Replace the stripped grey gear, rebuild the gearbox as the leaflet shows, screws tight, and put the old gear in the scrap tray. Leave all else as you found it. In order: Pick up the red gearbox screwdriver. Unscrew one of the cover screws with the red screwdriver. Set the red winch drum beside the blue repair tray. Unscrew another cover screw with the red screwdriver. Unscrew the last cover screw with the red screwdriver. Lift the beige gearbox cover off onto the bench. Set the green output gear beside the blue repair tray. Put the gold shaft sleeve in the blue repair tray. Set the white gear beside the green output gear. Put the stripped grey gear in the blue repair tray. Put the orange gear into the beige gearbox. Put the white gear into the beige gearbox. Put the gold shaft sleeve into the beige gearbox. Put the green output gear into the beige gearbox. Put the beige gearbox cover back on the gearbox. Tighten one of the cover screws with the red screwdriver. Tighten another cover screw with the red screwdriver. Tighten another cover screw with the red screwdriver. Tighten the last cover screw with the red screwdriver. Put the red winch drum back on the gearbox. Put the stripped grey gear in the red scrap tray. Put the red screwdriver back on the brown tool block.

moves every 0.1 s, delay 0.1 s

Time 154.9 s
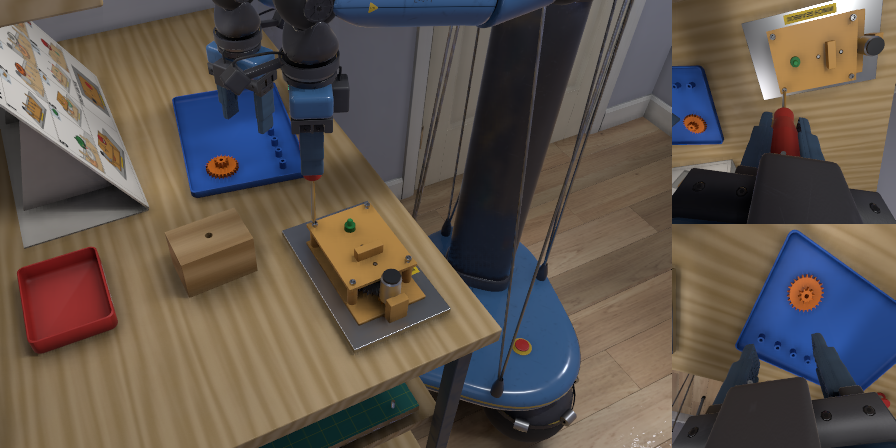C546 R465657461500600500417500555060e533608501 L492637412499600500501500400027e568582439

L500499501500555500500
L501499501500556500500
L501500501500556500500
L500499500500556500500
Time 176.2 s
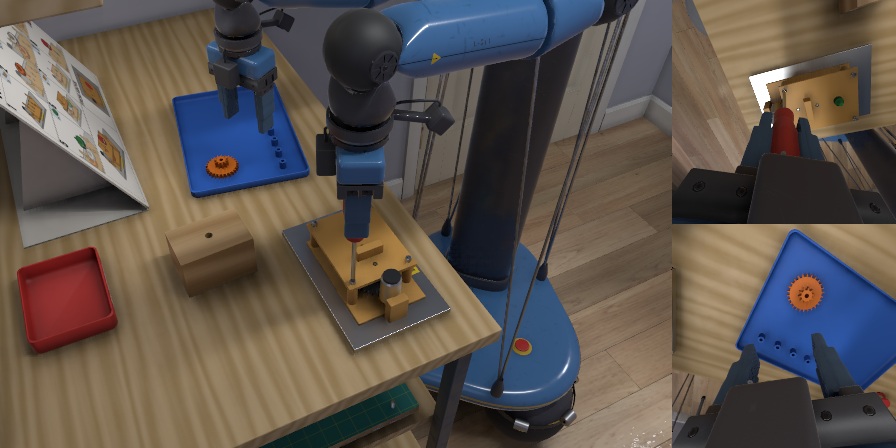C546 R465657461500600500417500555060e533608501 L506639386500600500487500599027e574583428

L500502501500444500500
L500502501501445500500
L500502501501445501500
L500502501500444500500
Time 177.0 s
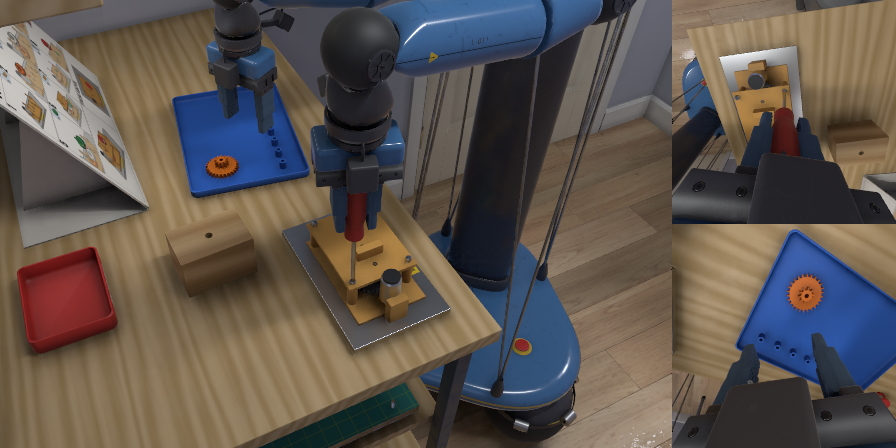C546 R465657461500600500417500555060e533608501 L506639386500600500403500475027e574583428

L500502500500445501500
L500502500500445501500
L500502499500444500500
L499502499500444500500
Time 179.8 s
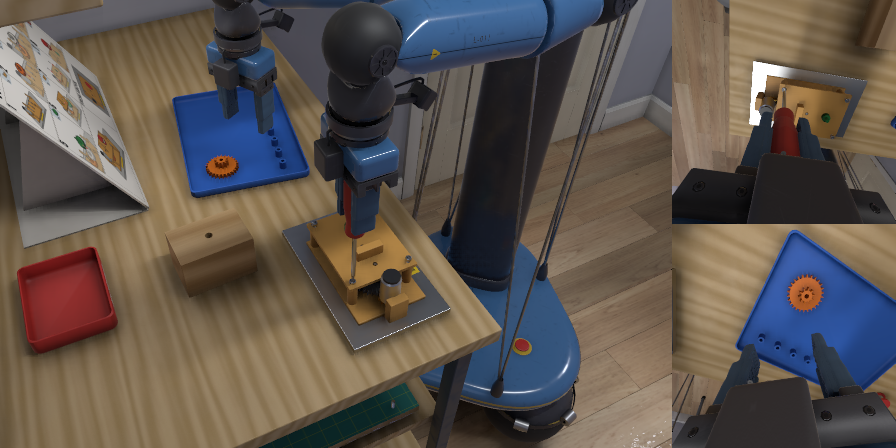C546 R465657461500600500417500555060e533608501 L506638386500600500467500594027e574583428

L501500499500557500500
L500500500500556500500
L499500500500556500500
L499500500500557500500
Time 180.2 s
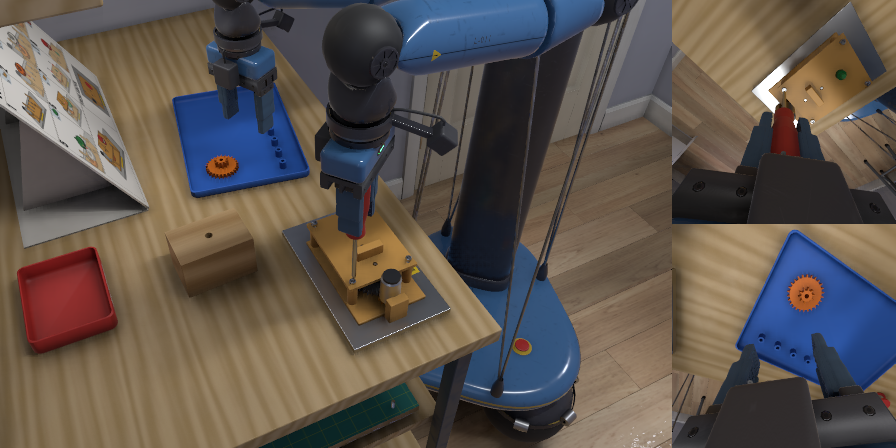C546 R465657461500600500417500555060e533608501 L506638386500600500551500586027e574583428

L500502499499557500500
L500503499499552501500
L500503500500528500500
L500503500500503500500
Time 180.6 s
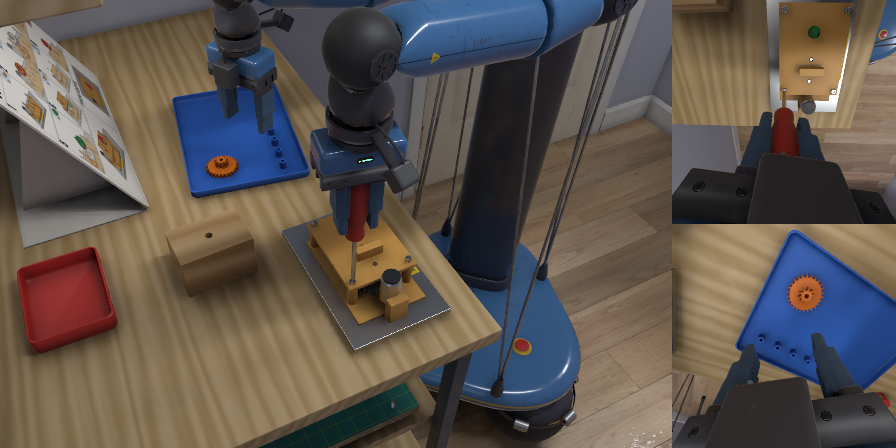C546 R465657461500600500417500555060e533608501 L506639386500600500597500524027e574583428

L500503500500489500500
L501503500500481500500
L501502500500466500500
L501502500500451500500
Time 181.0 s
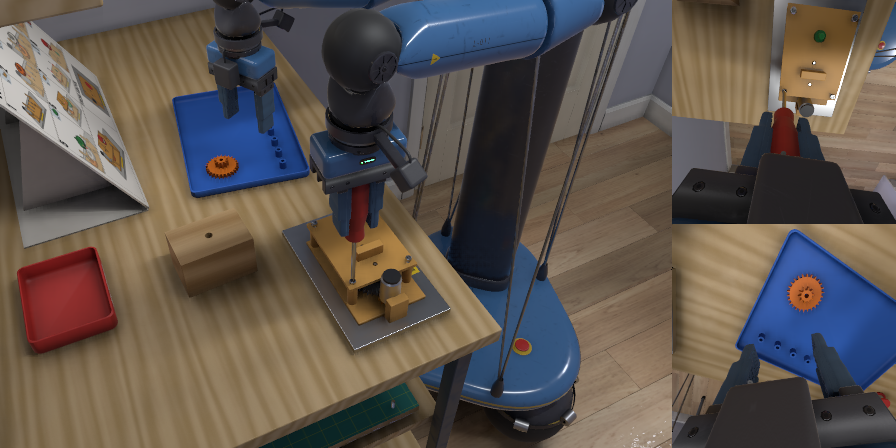C546 R465657461500600500417500555060e533608501 L506639386500600500590500544027e574583428

L501502500500446500500
L501502501500445500500
L501502501500444500500
L500502501500444500500
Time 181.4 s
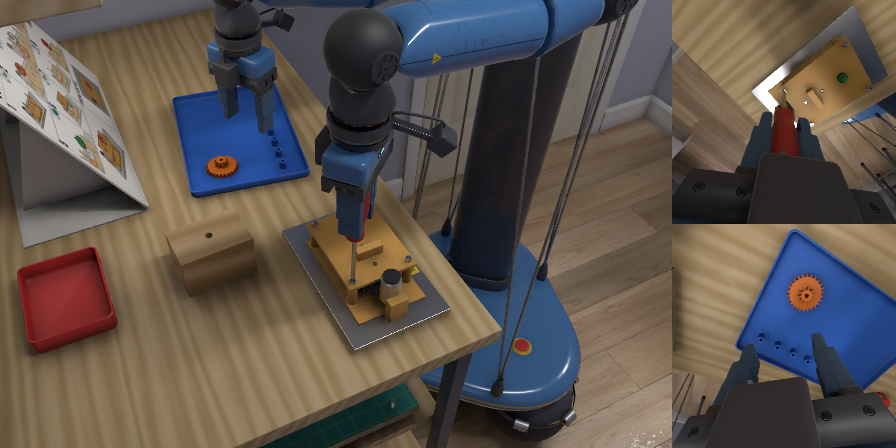C546 R465657461500600500417500555060e533608501 L506639386500600500529501596027e574583428

L500502501500445500500
L500502501500445500500
L500502501501444500500
L500502501501444500500
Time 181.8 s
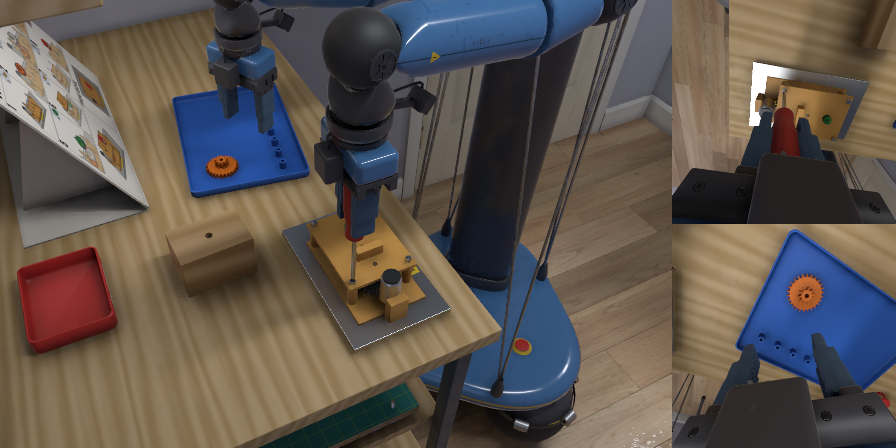C546 R465657461500600500417500555060e533608501 L506639386500600499448501585027e574583428

L500502501500444500500
L500502501500444500500
L500502500500445501500
L500502500500445501500
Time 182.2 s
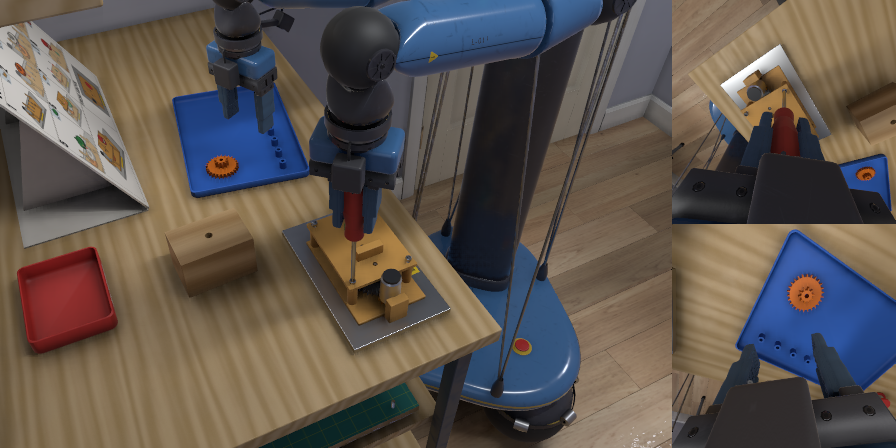C546 R465657461500600500417500555060e533608501 L506639386500600499401500517027e574583428

L499502500500444500500
L499502500501444500500
L500502500500445501500
L500502500500445501500
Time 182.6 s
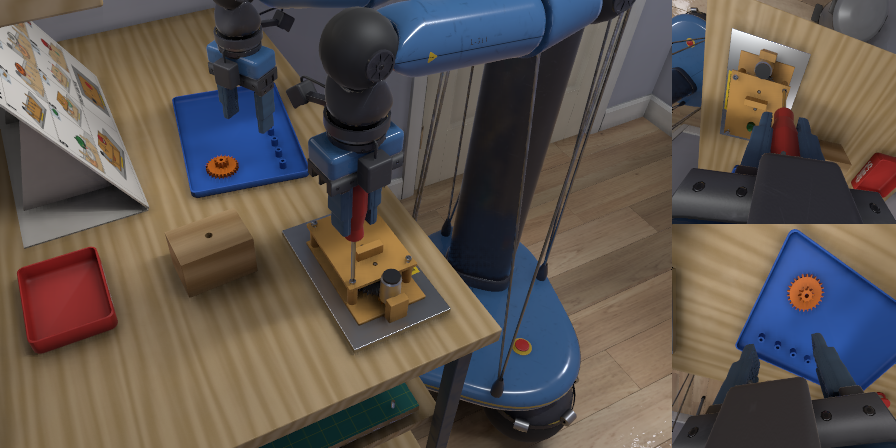C546 R465657461500600500416500555060e533608501 L506639386500600500422500437027e574582428

L500502500500444500500
L499502499500444500500
L500502499500444500500
L500502499500448501500
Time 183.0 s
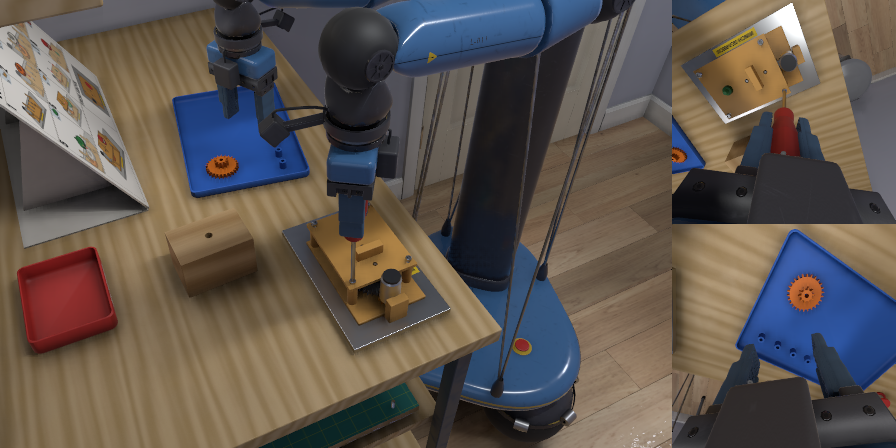C546 R465657461500600500417500555060e533608501 L506639386500600500495500400027e574582428

L500502500500468501500
L500502500500489500500
hold
hold
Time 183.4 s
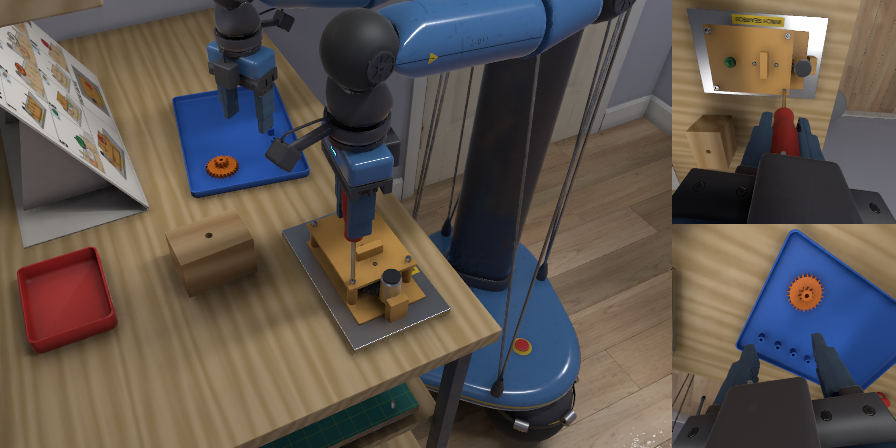C546 R465657461500600500417500555060e533608501 L506639386500600500534500406027e574582428

L500498500500502500500
L500495500500509500500
L500495501500528500500
L500497501500547500500
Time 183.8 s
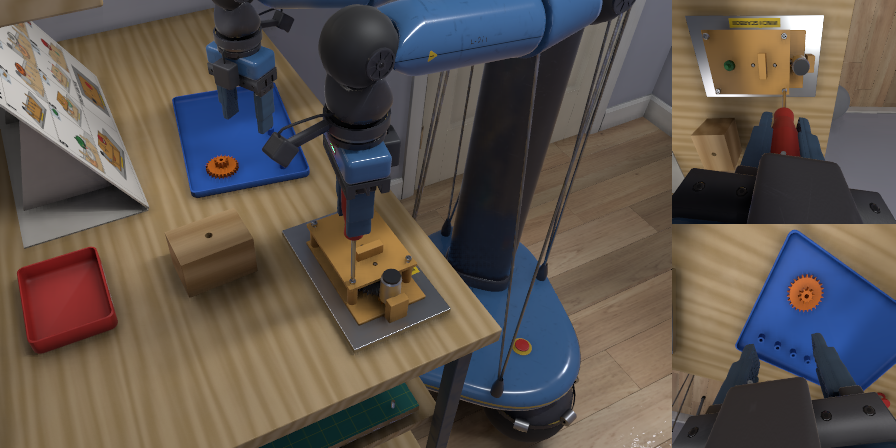C546 R465657461500600500417500555060e533608501 L506638386500600500522500402027e574582428

L500499501500555500500
L500499501500556500500
L500499501500556500500
L501499501500556500500
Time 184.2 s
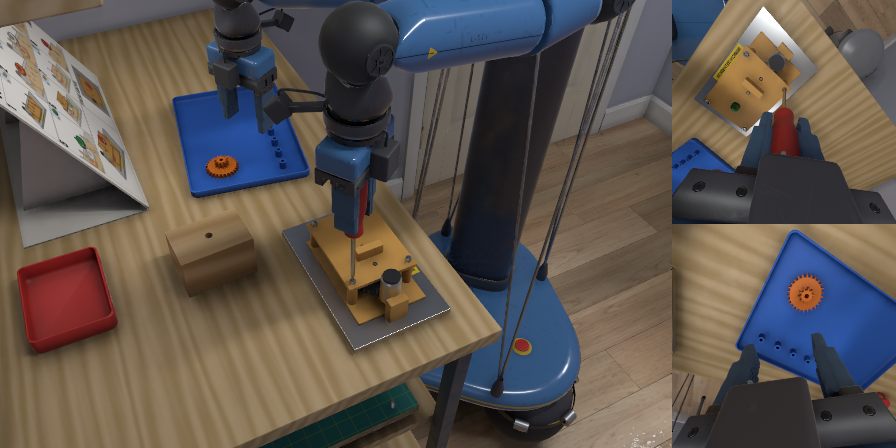C546 R465657461500600500417500555060e533608501 L506637386500600500442500419027e574582428

L501500501500557500500
L501500500500557500500
L501500500500556500500
L501499500500556500500
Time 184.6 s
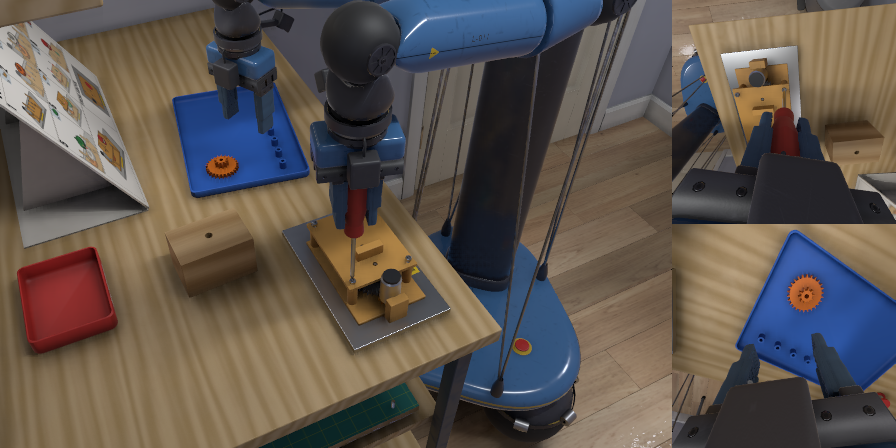C546 R465657461500600500417500555060e533608501 L506637386500600500400500493027e574583428

L501499500500557500500
L501500500500556500500
L501500500500556499500
L501499499500557499500
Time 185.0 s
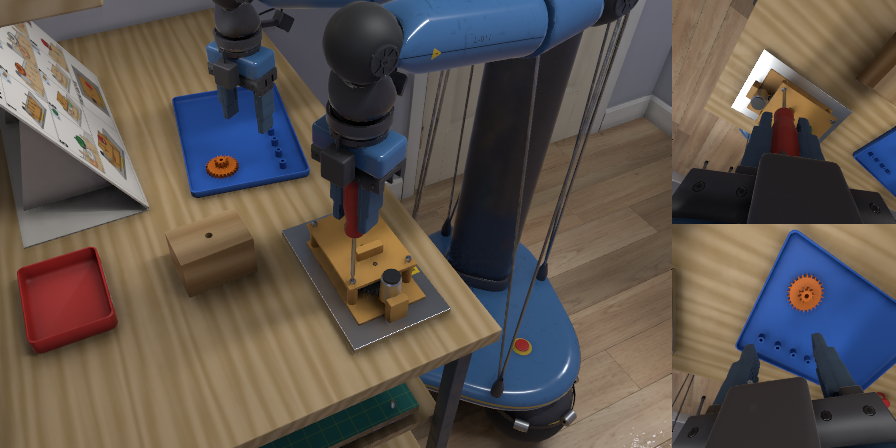C546 R465657461500600500417500555060e533608501 L506638386500600500430500572027e574583428

L500499499500557500500
L500500500500556500500
L501500500500557500500
L500499499500557500500
